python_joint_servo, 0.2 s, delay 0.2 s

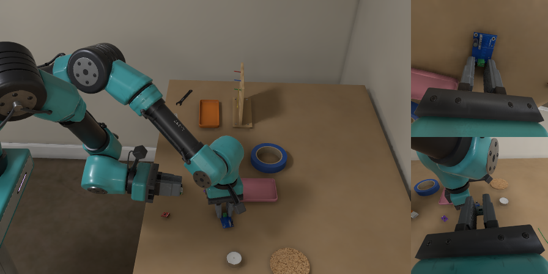R joints -27 48 120 33 -75 144, 636 -50 160, 99 -5 -12, -3 -98 17, 15. L joints -19 67 68 -18 50 131, 760 -3 14, 2 -10 -99, -98 -18 0, 19. Camera 707 -823 984, 0 76 -65, 100 0 0
right.servo_j([-0.467, 0.843, 2.102, 0.579, -1.305, 2.510])
right.gripper.move(0.015)
left.servo_j([-0.326, 1.174, 1.179, -0.314, 0.873, 2.291])
left.gripper.move(0.019)

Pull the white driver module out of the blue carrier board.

right.gripper.move(0.000)
left.servo_j([-0.328, 1.152, 1.193, -0.310, 0.880, 2.288])
left.gripper.move(0.020)
